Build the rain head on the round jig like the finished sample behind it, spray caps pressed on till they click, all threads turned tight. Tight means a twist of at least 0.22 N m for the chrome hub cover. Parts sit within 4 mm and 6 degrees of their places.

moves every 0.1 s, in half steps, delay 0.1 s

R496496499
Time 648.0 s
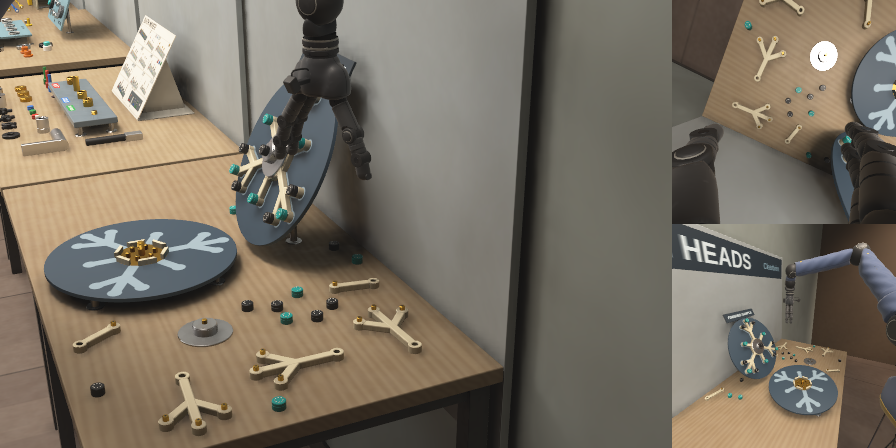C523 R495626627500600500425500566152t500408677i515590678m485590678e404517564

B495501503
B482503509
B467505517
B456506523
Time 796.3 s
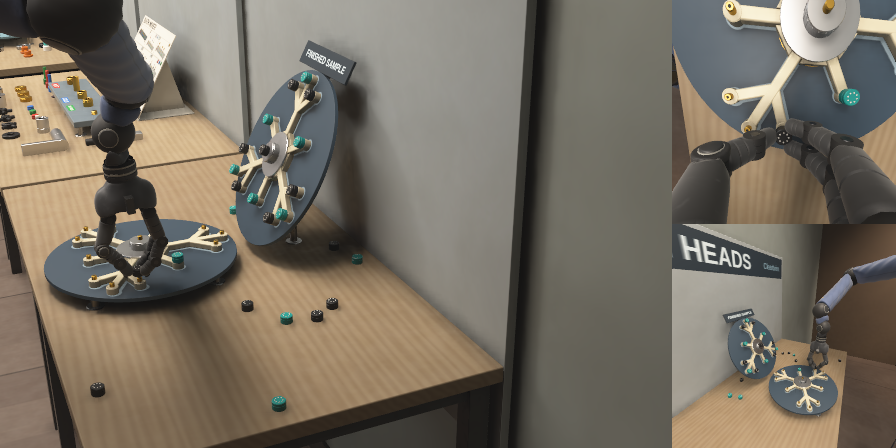C523 R406686645506600503590493542008t500480675i515510677m485511677e418548550

R500522500
R500522500
R500530500
R502530500
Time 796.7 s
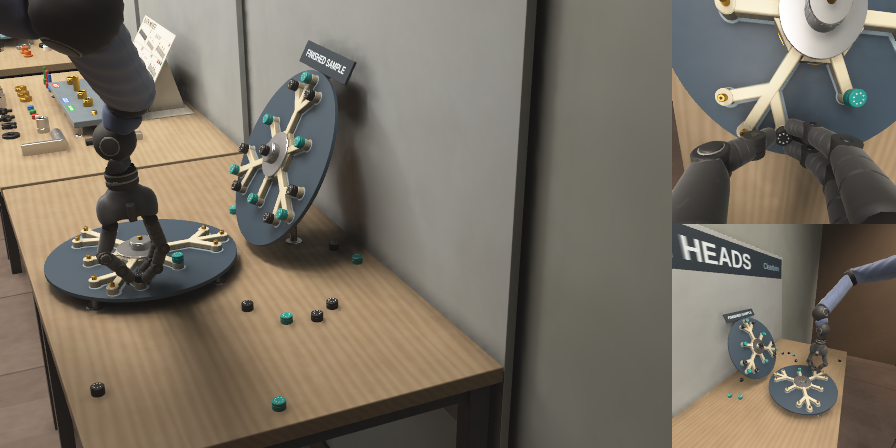C523 R406688646507600503590493542008t500479675i515510676m485510676e418549551

hold
hold
R500508498t500521491i500487494m500486494
R500500498t500507498i500495499m500495499
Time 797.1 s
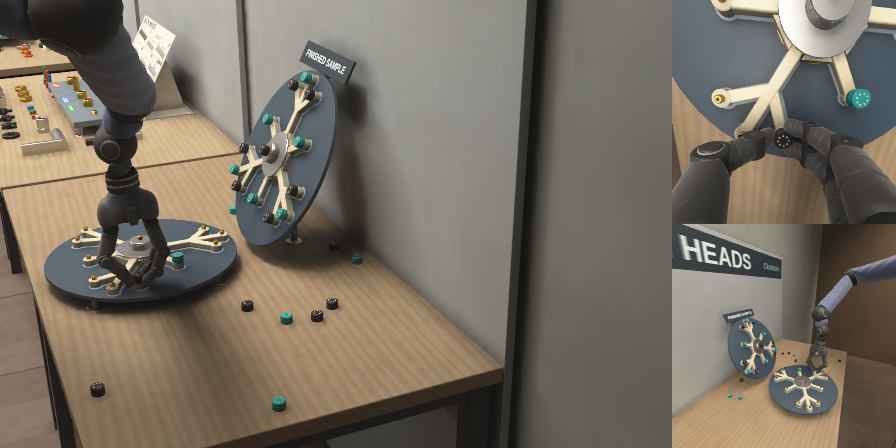C523 R406690646506600503591493542007t500479675i515509675m485510676e418549551

R500500500t500499500i500501500m500501500
R498500500t500498500i500502500m500501500
Rt500498500i500503500m500503500
R496498499t500497500i500505500m500504500
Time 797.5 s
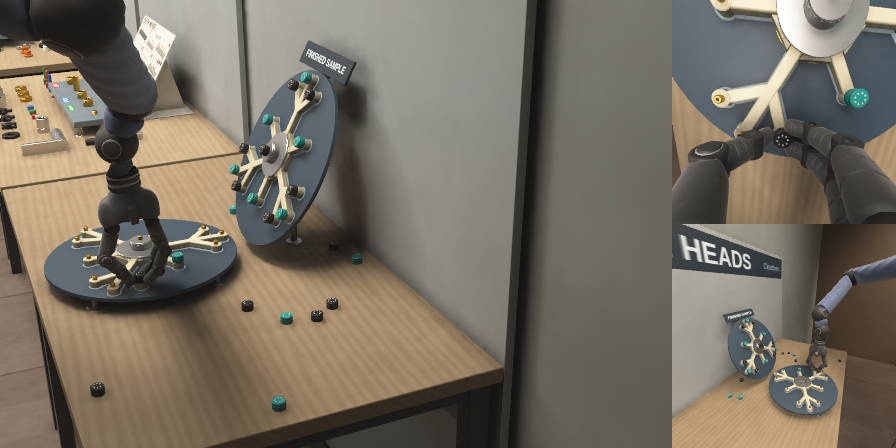C523 R407690646506600503590493542013t500476676i515511676m485513676e418549551

R496494499t500494501i500514502m500512501
R496490499t500493501i500516502m500512501
R496476499t500497501i500512502m500509501
R500464502t500502500i500504501
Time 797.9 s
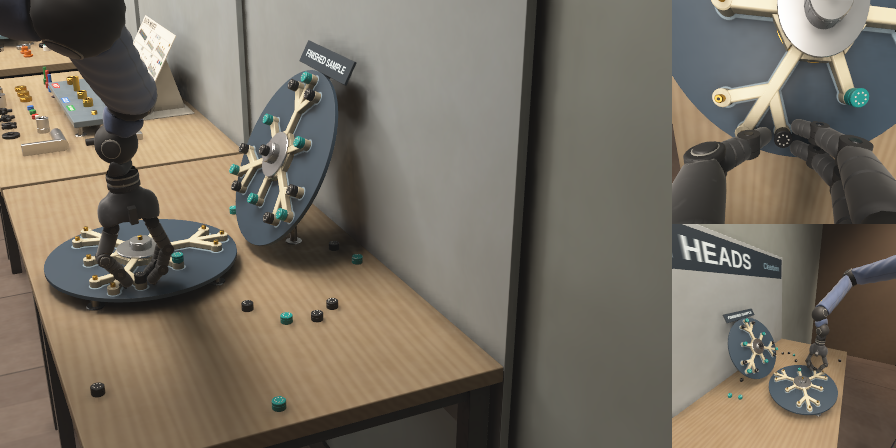C523 R406689645506600503590493542031t500470676i515524677m485523677e418548550

R509458506503500496500
R517466509
R522484512501500494500t500501500
R522504512501500494500
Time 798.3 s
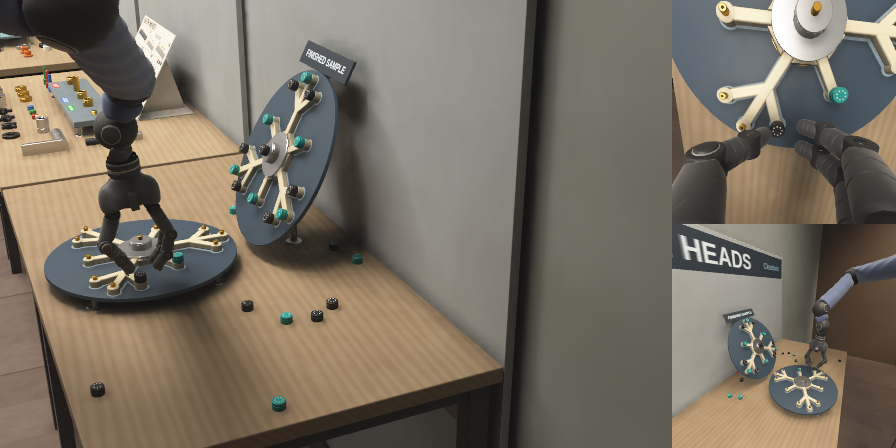C523 R409681647508600504590491542030t500473676i515526678m485525678e417546548

R513518509
R502524502
R496526497
R498532498t500498502
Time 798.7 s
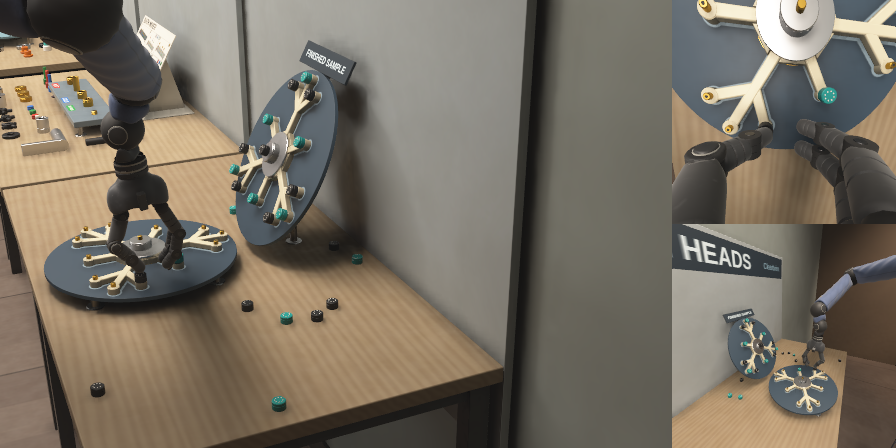C523 R411684648509599504590490542026t500476674i515526678m485525678e417547550

R502532500
Rt500494505
Rt500492506
Rt500491506
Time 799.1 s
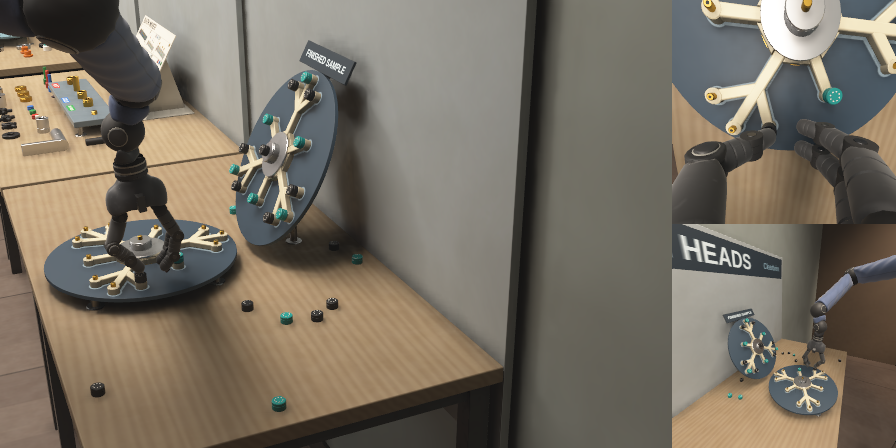C523 R411684648508600504590491542025t500478673i515526678m485525678e418548550

R506526501t500490506
R507506503t500489506
R513486507t500489506
R515480517t500491505
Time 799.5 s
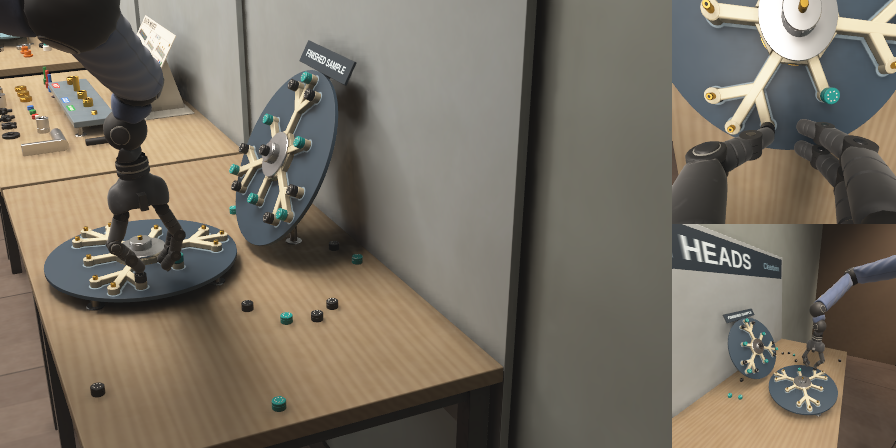C523 R413683649508600504590491542033t500470678i515526678m485525678e418547550

R515478529
R520482547t500504498
R529490563t500507496e523506549
R535496570e524514556
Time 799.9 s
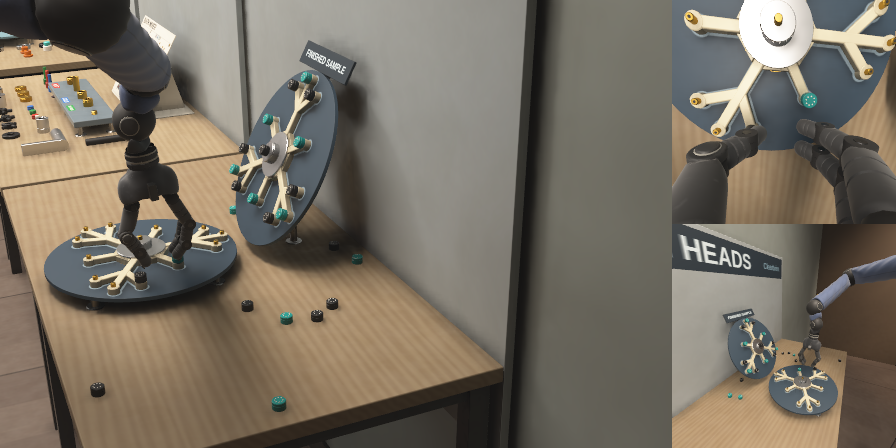C523 R418680656510599505590489542034t500468679i515526678m485525678e421549557

R538498568t500503498e522514557
R529504552
R519506538
R507518518
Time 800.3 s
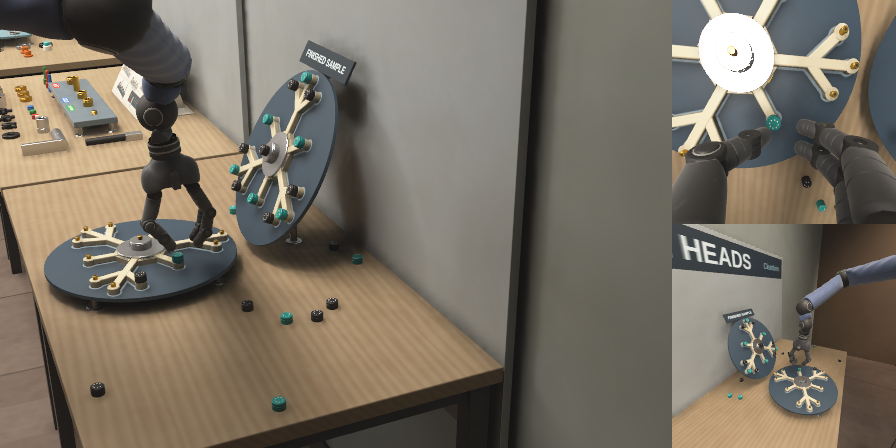C523 R426681670510599504590489542030t500473676i515526678m485525678e425552567

R499528504
R496530497
R496532499
R500532500t500496503
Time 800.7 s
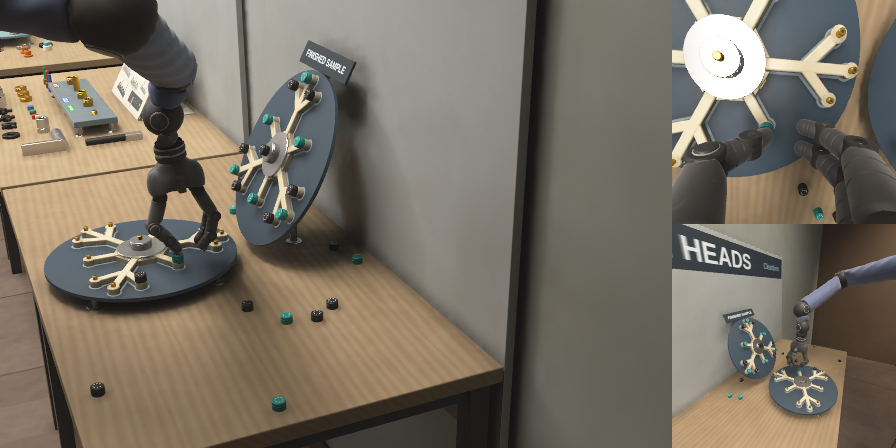C523 R425684670509600504590490542026t500477674i515526678m485525678e425553569

hold
Rt500492505
Rt500491506
R504524503t500490507
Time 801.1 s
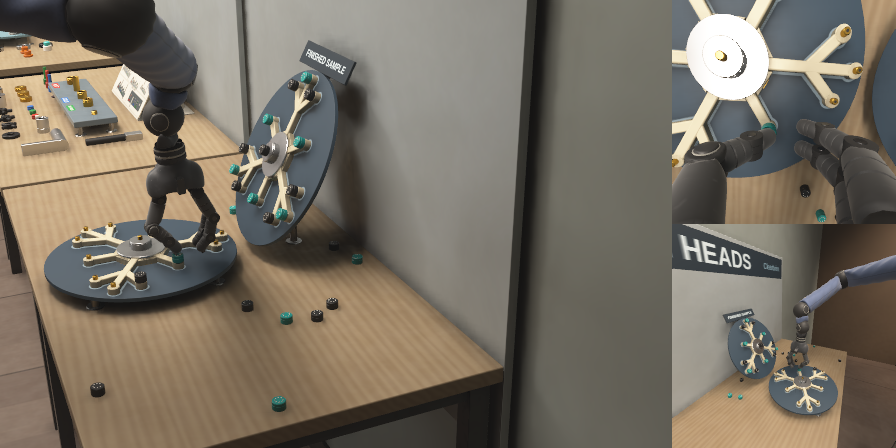C523 R425684670508600503590491542025t500478673i515526678m485525678e425553569

R507504505t500489507
R511482506t500489507
R507466503t500490504
R507456495503496494500t500496501
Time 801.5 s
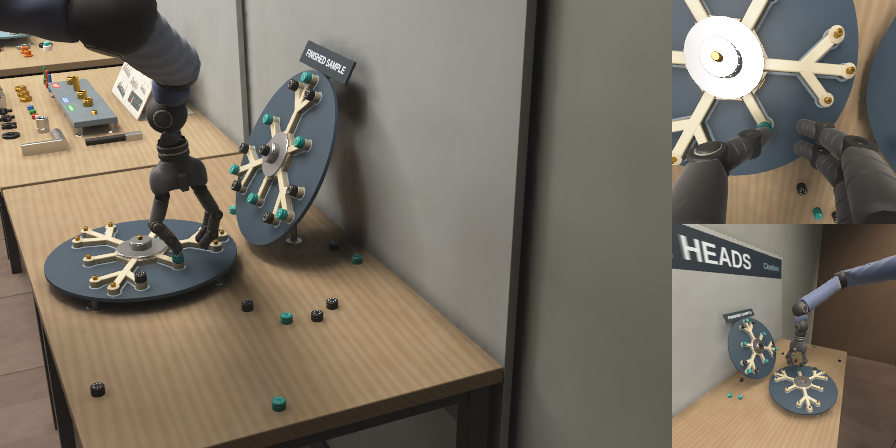C523 R427682671509600504590491542034t500468680i515526678m485525678e425553568

R529462475500474498500t500504497
R560480453498452500500t500506497
R585496439498440500500t500505497
R596506437498436500500t500503499
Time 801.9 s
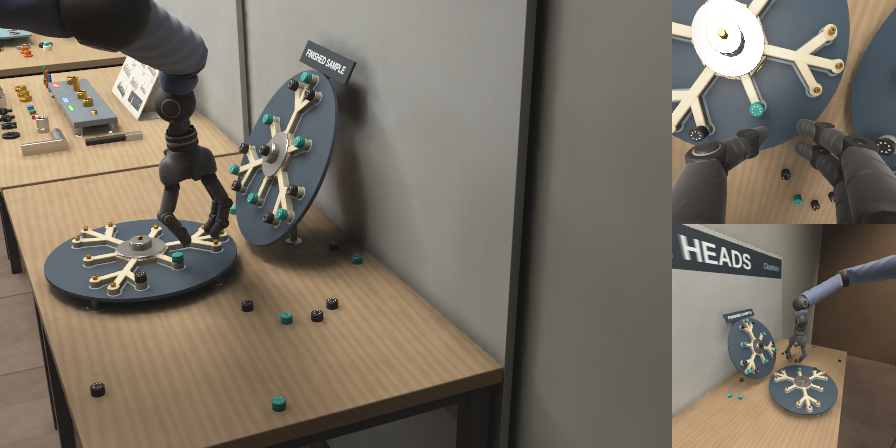C523 R436676664509599505578490562032t500471677i515526678m485525678e422548559

R596510437498432502500
R596510437498432502500
R594508437498432500500e493488482
R592508436496432499500e499490496
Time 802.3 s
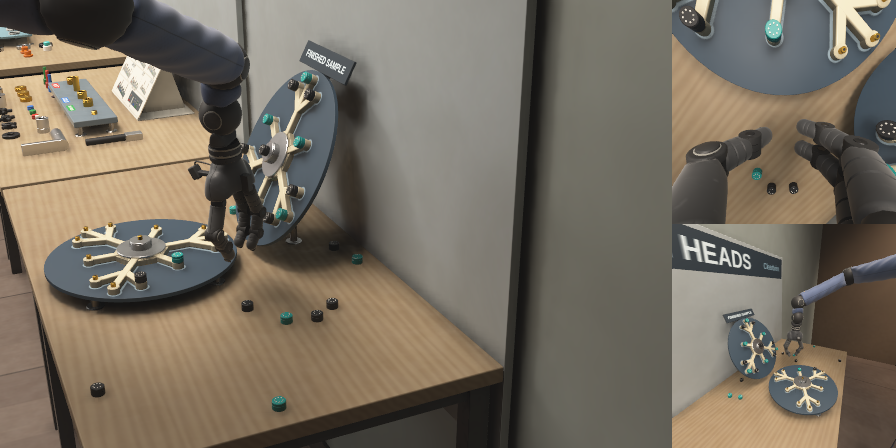C523 R457679651504600507539492592030t500473677i515526678m485525678e419546553

R594508437496432499500
R593510439496434499500
R589510438496434499500
R582512443496438497500
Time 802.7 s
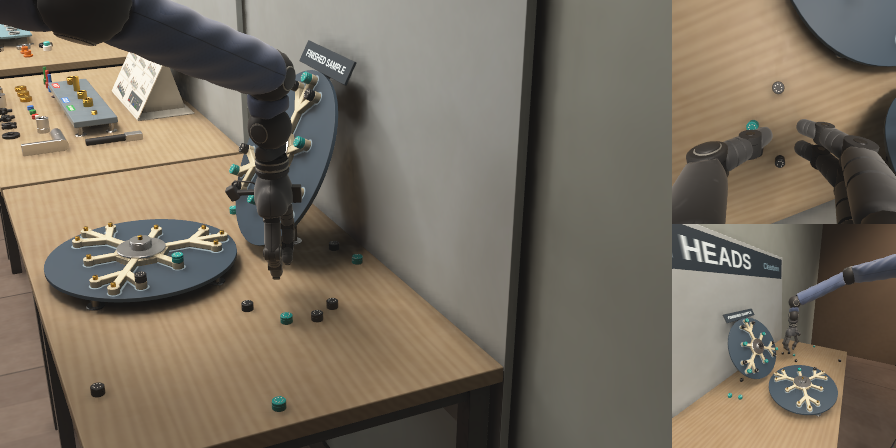C523 R480682636500600505486495599029t500473677i515526678m485525678e420546554

R566518454498450498500
R545524468498466498500
R524526482498480498500
R510522492
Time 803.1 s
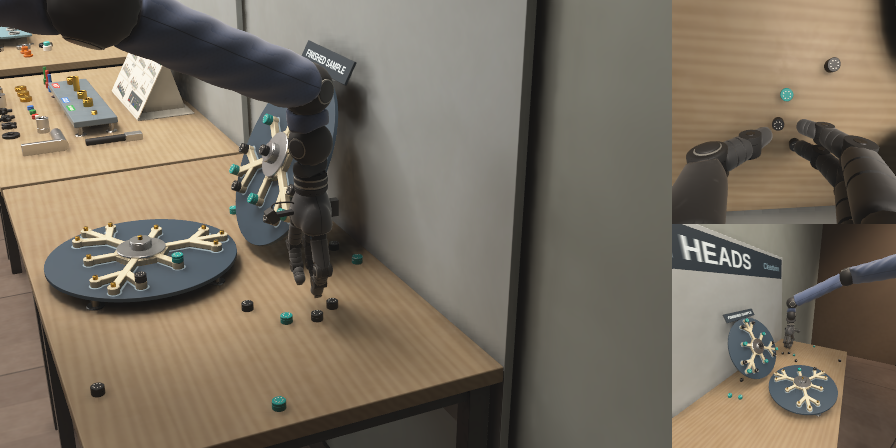C523 R490686628499600505460495591029t500473677i515526678m485525678e421548558

R500512498498498498500
hold
hold
R498496500500500500500
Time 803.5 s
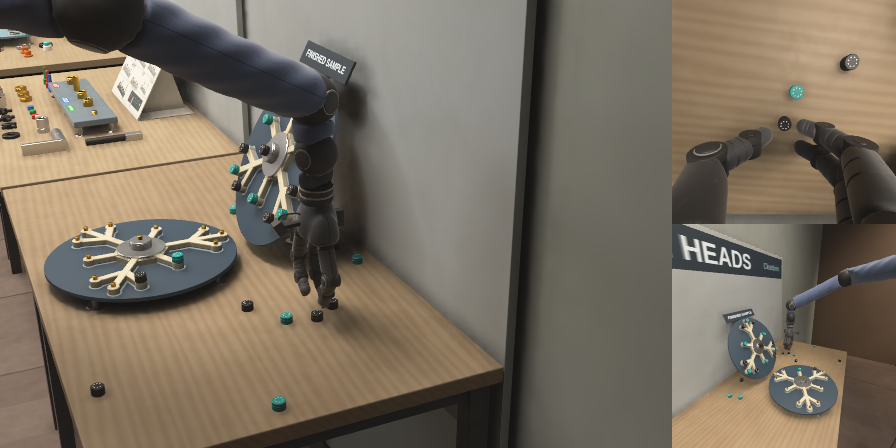C523 R491689628499600504458496591029t500473677i515526678m485525678e422549559

hold
hold
hold
hold
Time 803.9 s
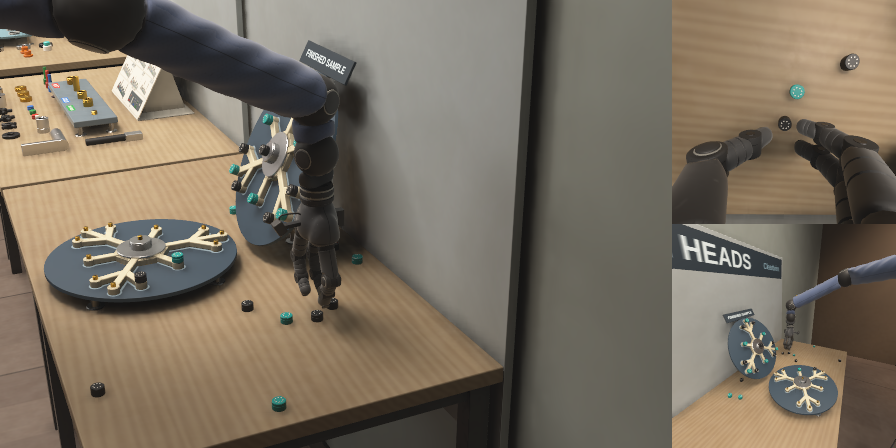C523 R491689628499600504458496591029t500473677i515526678m485525678e422549559

hold
R496496501
hold
R496496499
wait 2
R496512501
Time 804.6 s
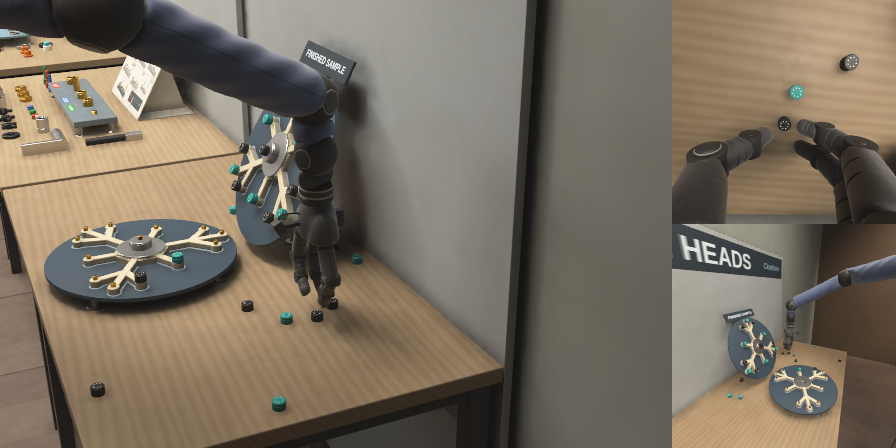C523 R491689628499600504458496591029t500473677i515526678m485525678e422549559

R494530501
R494540501
R494538499
R496530499
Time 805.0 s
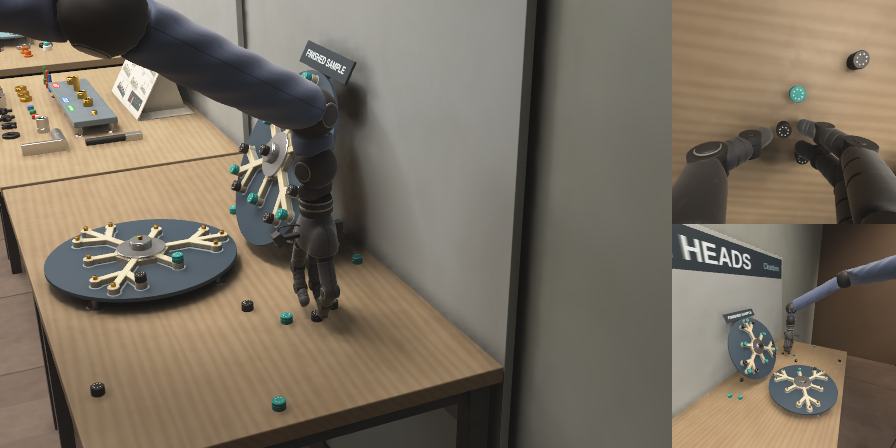C523 R491697628499600504458496591029t500473677i515526678m485525678e423552562

R496522499
R496512499
hold
hold
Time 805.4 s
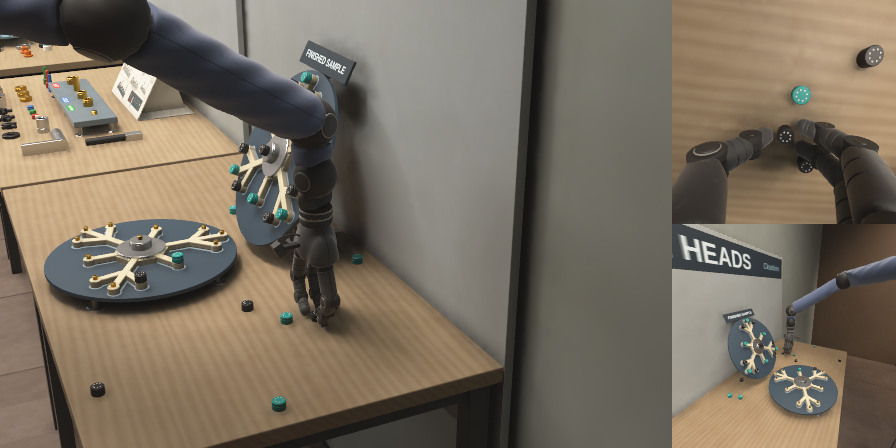C523 R491700628500600503458497591028t500474676i515526678m485525678e423553563

Rt500504500i500495500m500496500
hold
Rt500503501i500495500
Rt500503501i500495500m500496501
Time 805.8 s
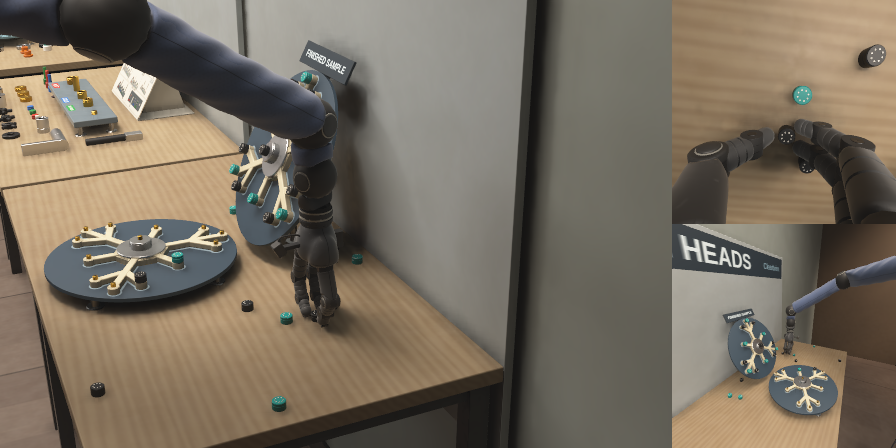C523 R491700627500600503458497591023t500476676i515521678m485522678e423553564

Rt500503500i500495500m500496500
Rt500504500i500495500m500496500
Rt500505500i500495500m500495500
Ri500495500m500495500
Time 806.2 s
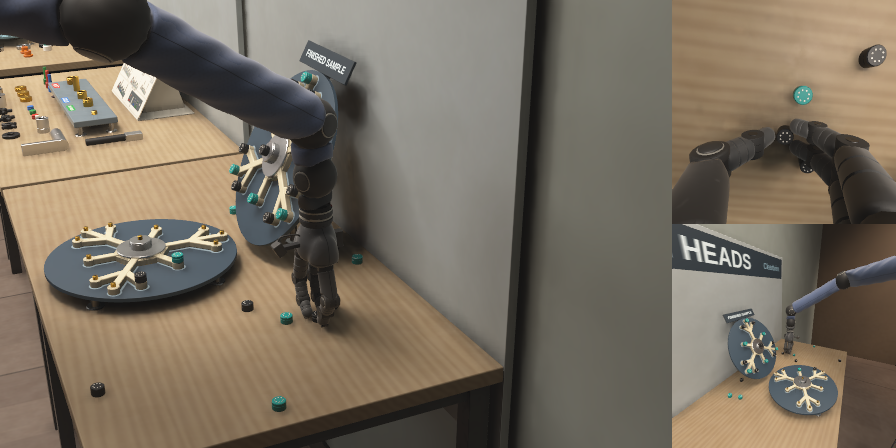C523 R491700627500600502458498591017t500477677i515516678m485517678e423553564

Ri500495500m500495500
Rt500502500i500495500m500495500
Rt500501500i500500499m500495500
Rt500507498i500496498m500496498
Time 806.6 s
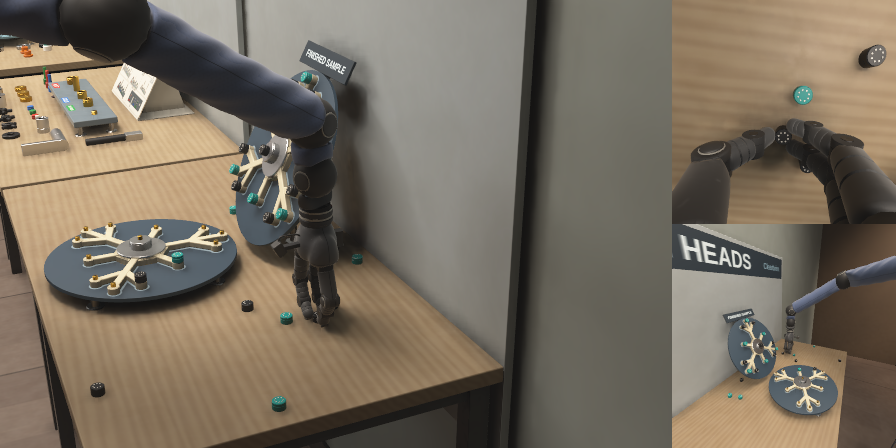C523 R491699627500600502458498591013t500476677i515512679m485513679e423553564

Rt500518493i500488495m500489495
Rt500529487i500480491m500482491
Rt500530486i500479490m500480490
hold
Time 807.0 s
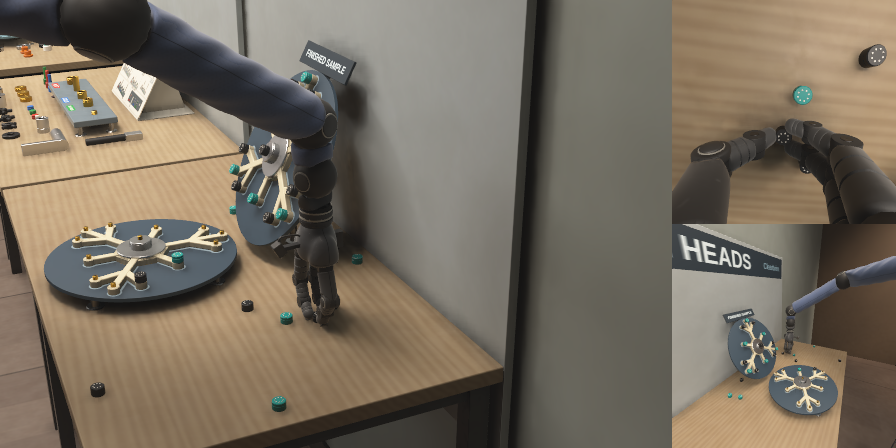C523 R491700627500600503458497591009t500480675i515510677m485511677e423553564

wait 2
R493502503e506502513
hold
R493490503
R493470503
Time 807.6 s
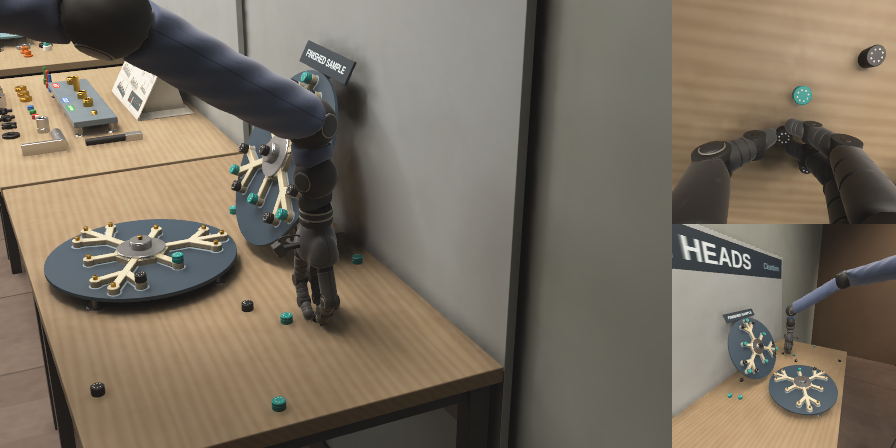C523 R491700628499600503458497591008t500480675i515511677m485511677e423552564

R480448508
R455432520
R426438535
R405460547
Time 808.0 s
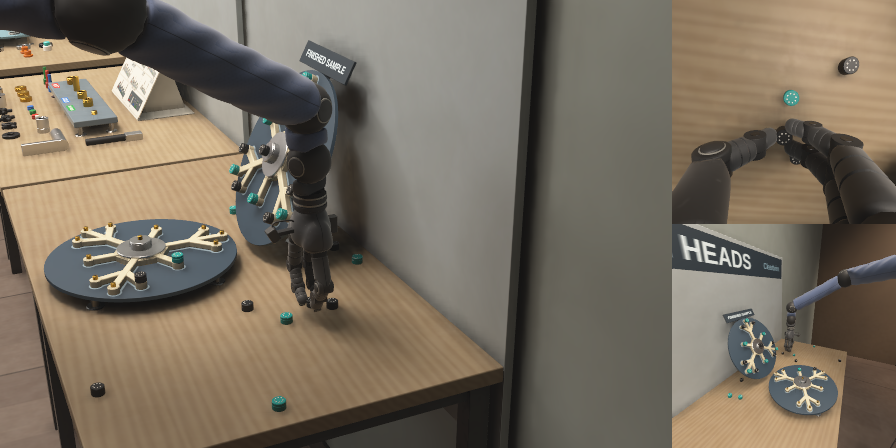C523 R485689631500600504458496591008t500480675i515511677m485512677e421547556

R392478552
R389484556
R390484554501500504500
R390484554e504498509
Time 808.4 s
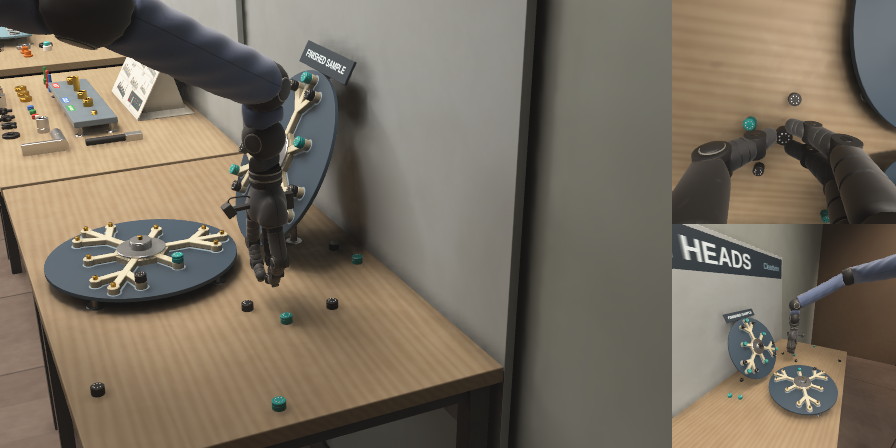C523 R460684644499600504458496591008t500480675i515511677m485512677e420547554

R390484552502500502500
R389480556
R388482554
R390484554
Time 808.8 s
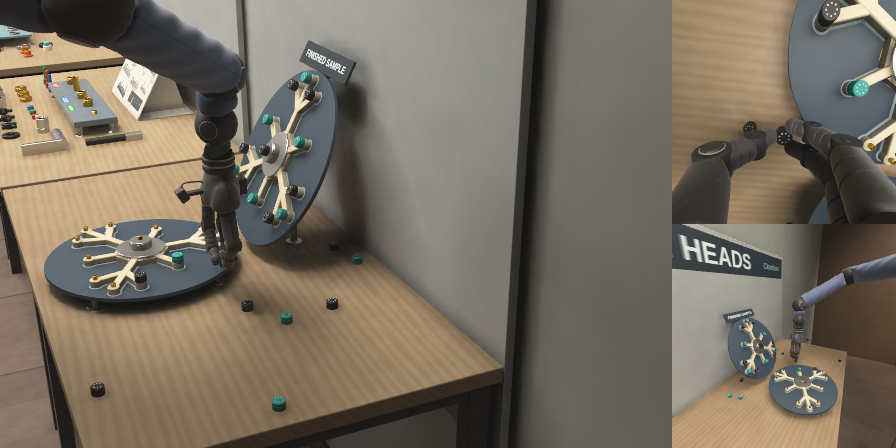C523 R440681654499600505458496591008t500480675i515511677m485512677e421547556

R392484554502500502500
R389482556e515506538
R392482552e516508544
R392482554
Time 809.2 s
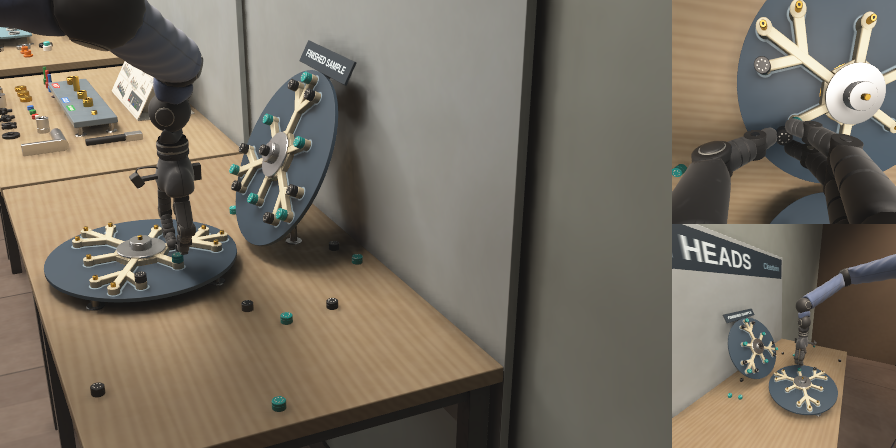C523 R418679666499600505458495591008t500480675i515511677m485512677e424549564

R390484554
R390482554502500502500
R390482552t500526488i500479490m500479490e518516567
R390482554
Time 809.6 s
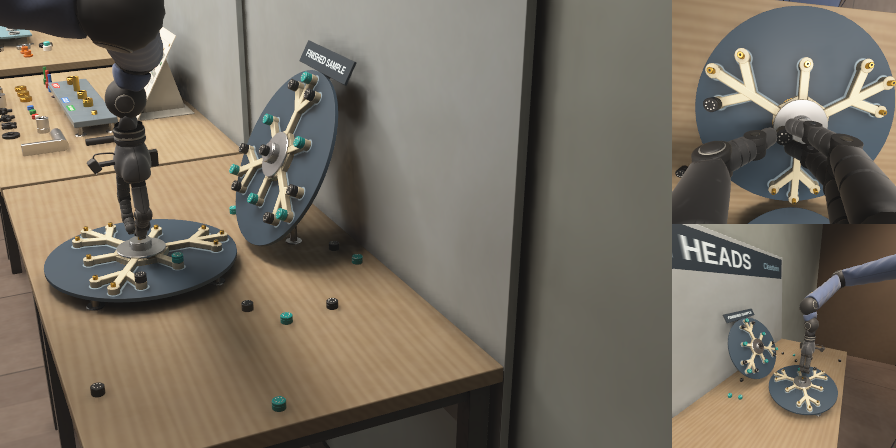C523 R395675677498600506458494591008t500480675i515511677m485512677e428553578

R389482556
R392484554
R401488548
R417498539e505522578
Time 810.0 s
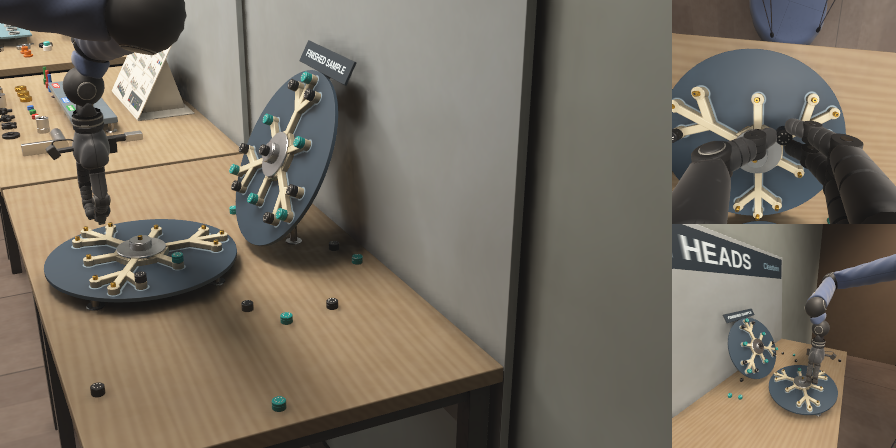C523 R371672690498600506458494591008t500480675i515511677m485511677e431559600

R440508527502500502500e500516553
R465516514
R483516505
R494508501
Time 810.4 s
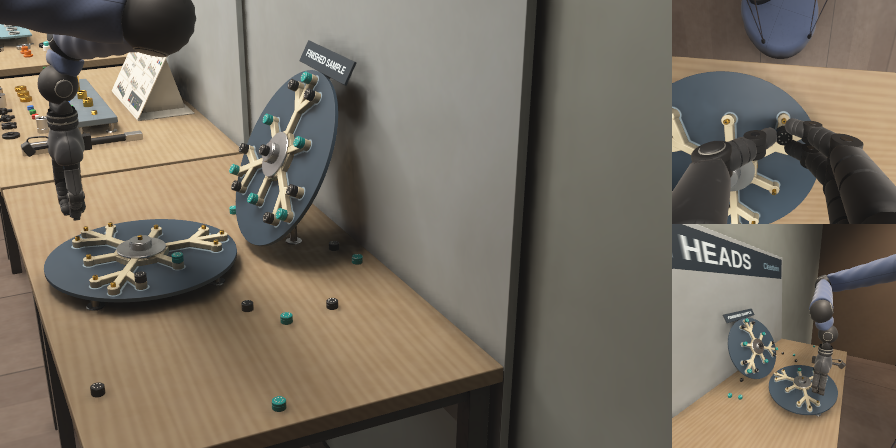C523 R362675694497600507458493591008t500480675i515511677m485511677e431563609

hold
hold
hold
hold
R496498499
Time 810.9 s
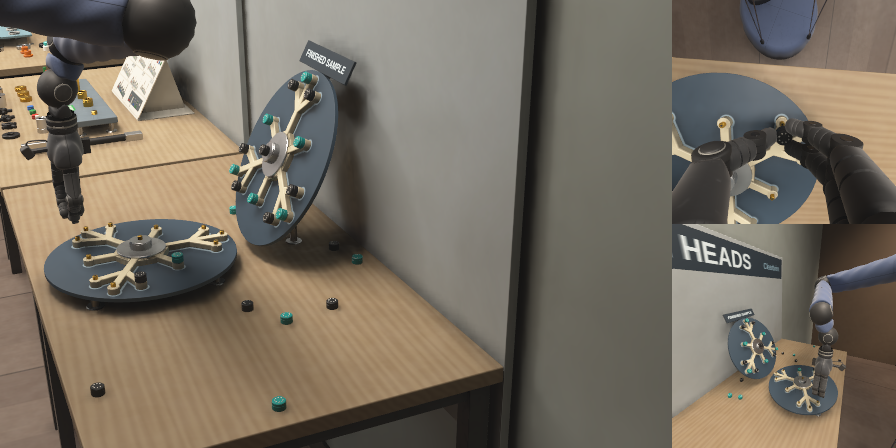C523 R362676694497600507458493591008t500480675i515511677m485511677e431563609

hold
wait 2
R498514500
R498530500
R498538500
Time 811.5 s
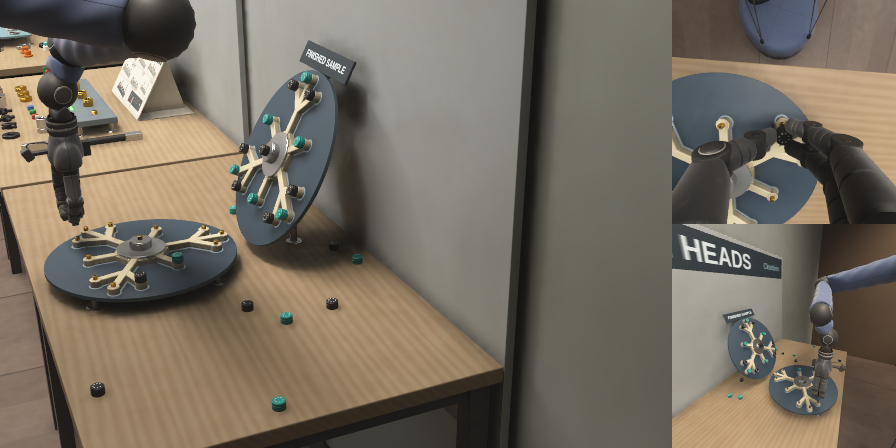C523 R362679694497600507458493591008t500480675i515511677m485511677e430565609

R496536499
R496530499
R496524499
R496520499
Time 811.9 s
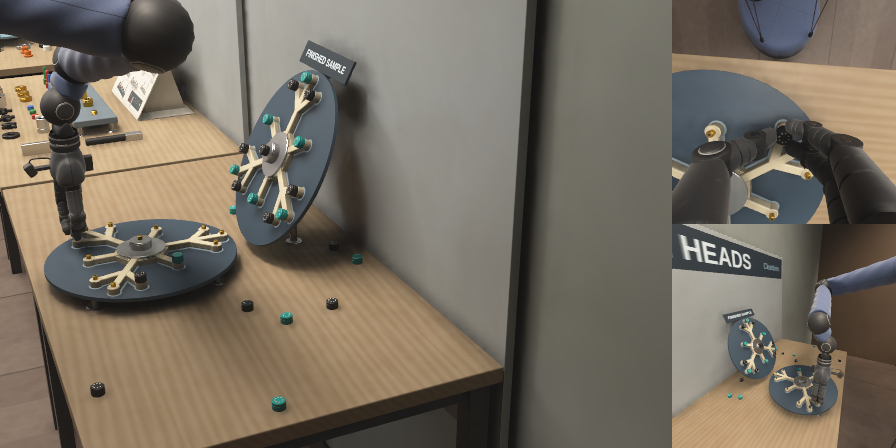C523 R362687695497600507458493591008t500480675i515511677m485511677e429569609

R498516500
R498508500
hold
hold
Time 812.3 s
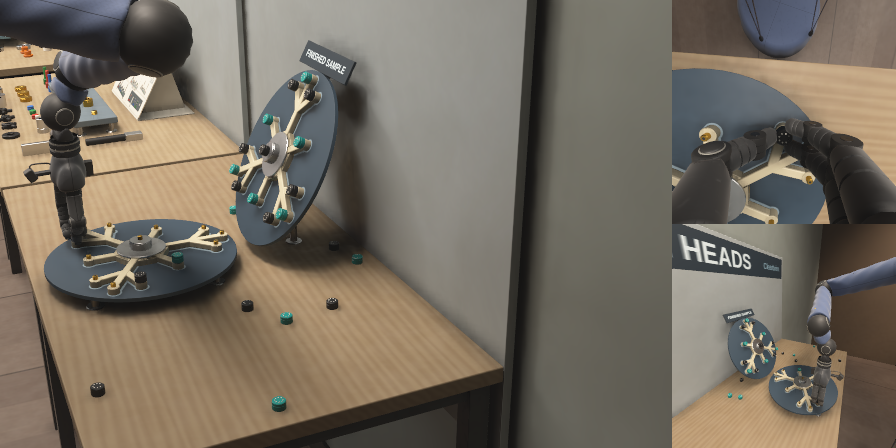C523 R362688695497600507458492591008t500480675i515511677m485511677e429570609

R498504498t500514495i500489495m500489495
R498500498t500500501i500499500m500499500
R498498500t500498500i500501500m500501500
Rt500497500i500502500m500502500
Rt500497499i500503499m500503499
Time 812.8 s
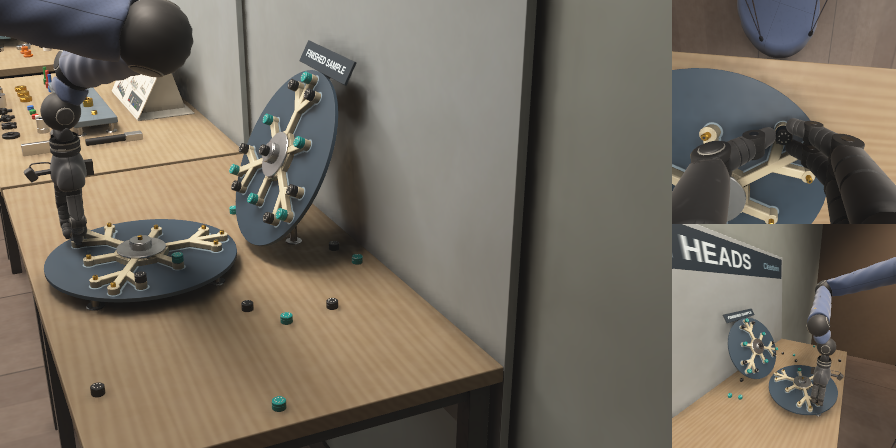C523 R362687695497600507458492591013t500477676i515513678m485513678e429570609

R496498497t500493500i500512500m500512500
R496496497t500493500i500515500m500514500
R496490499t500496501i500511501m500510501
R496472501t500501501i500504501m500504501e505480497
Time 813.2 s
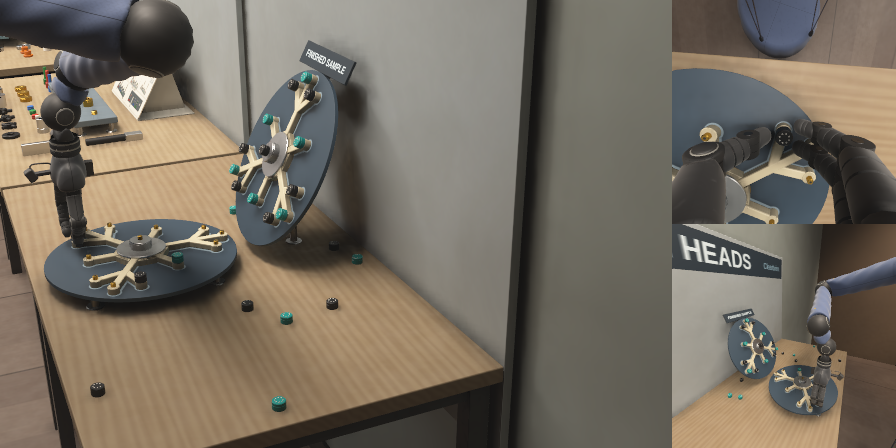C523 R362687694497600507458493591032t500470676i515526678m485526677e429570609

R495458505t500503501m500500501
R488466522504500501500i500499500m500499500
R479488537506500503500t500501500
R484512530506500503500
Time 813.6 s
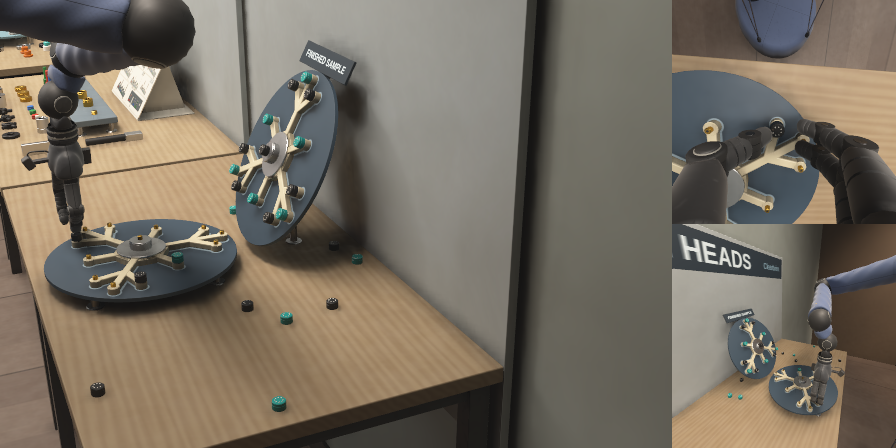C523 R360681699496600509458490590030t500473677i515526678m485526678e430567612

R493526513
R498530500
R498534500
R498534502t500497503
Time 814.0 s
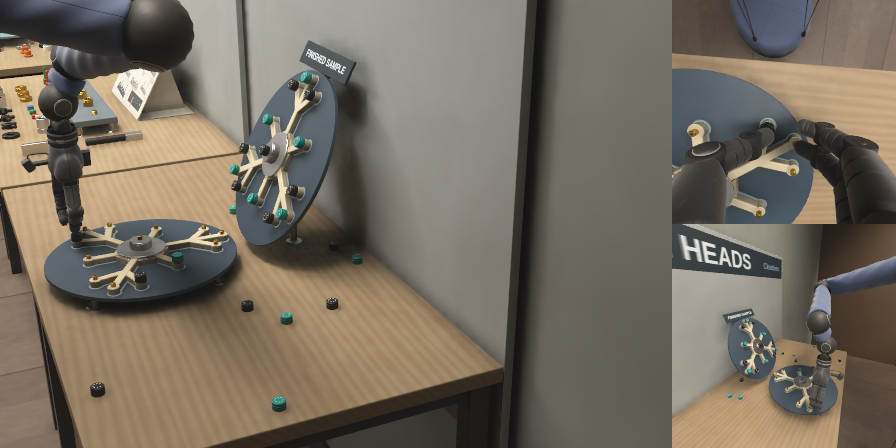C523 R360684699496600509458490590026t500477673i515526678m485525678e429569613

Rt500495504
Rt500493505
Rt500491506
R495526507t500490507
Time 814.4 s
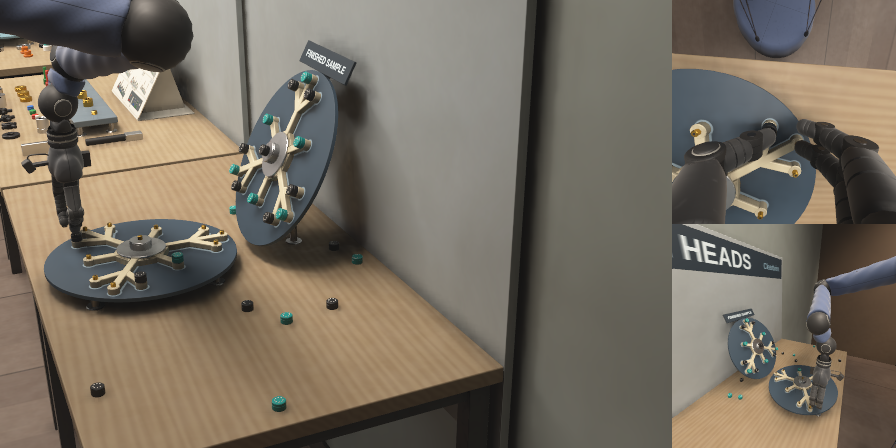C523 R360684699497600507458492591025t500478673i515526678m485525678e429569614

R492506511t500490507
R491484513t500490507
R495466507t500492504e504478478
R505452493t500497501
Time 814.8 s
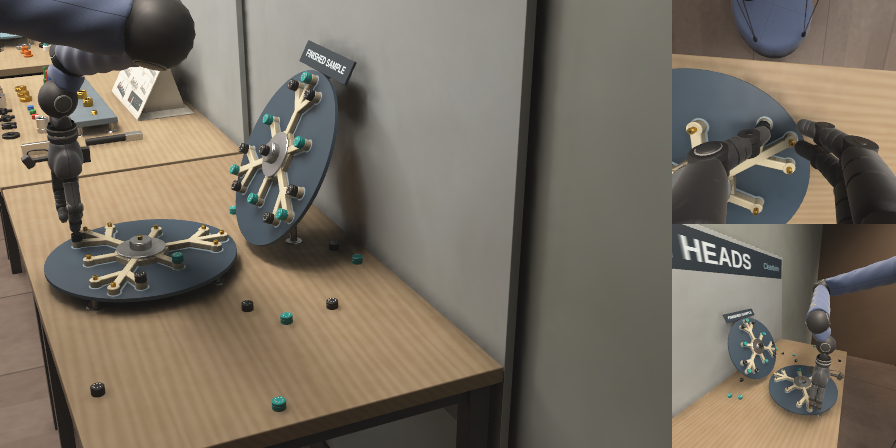C523 R360679702496599509458490590036t500467680i515526678m485525678e430568615

R537458468502498500500t500504497
R572478445t500506497
R594492433500500500500
R603498428498500498500t500502499e492458372
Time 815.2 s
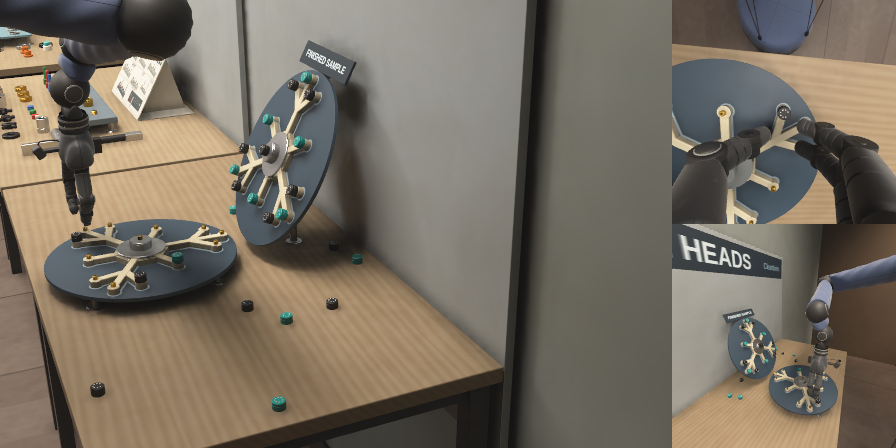C523 R373675692496599510458490590031t500472677i515526678m485525678e430560595

R601500432
R600498434
R601500432498500500500
R601498430498500498500
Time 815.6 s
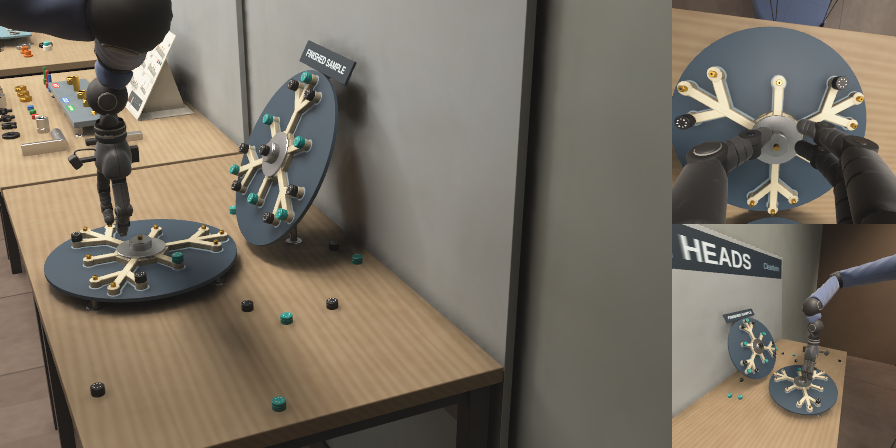C523 R395676677496600508457491590030t500473677i515526678m485525678e426553573

R602498428498500498500
R603500428
R601502432498500498500
R603502432496502497500
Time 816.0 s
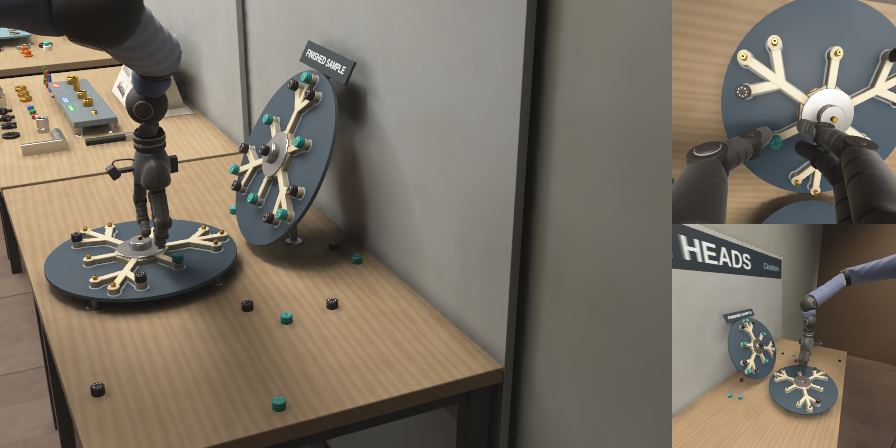C523 R417676661497600507457492590030t500473677i515526678m485525678e421547556

R602502434
R604504435498500498500
R604508437
R606510439497500495500
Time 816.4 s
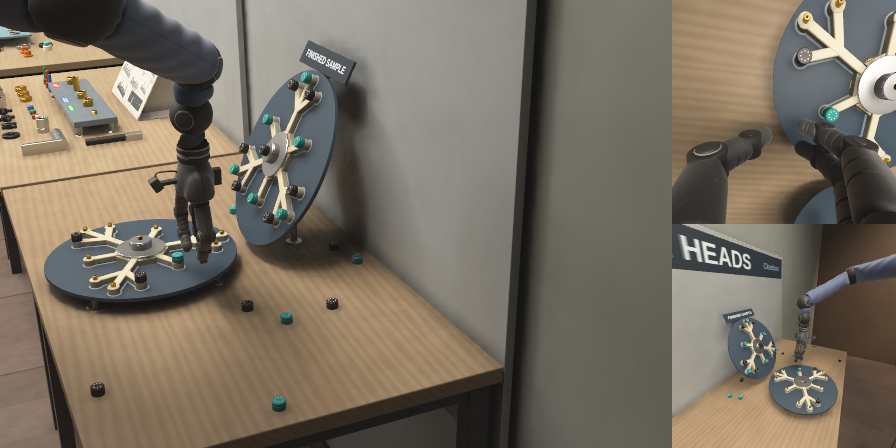C523 R440678647497600506458493590030t500473677i515526678m485525678e417544548

R607510439
R607512441e502496500
R603512440498500498500e506496509
R598512446e509504516
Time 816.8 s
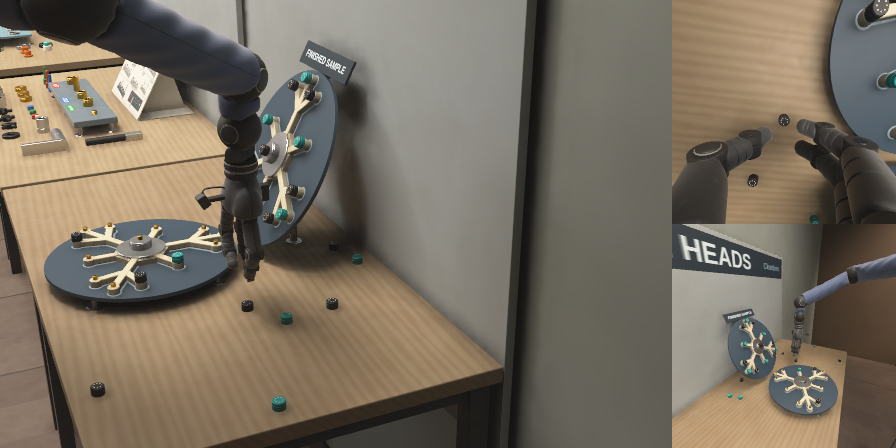C523 R466681633498600505457495590030t500473677i515526678m485525678e417543547

R578520454496500497500
R558526464
R532528482
R514526492
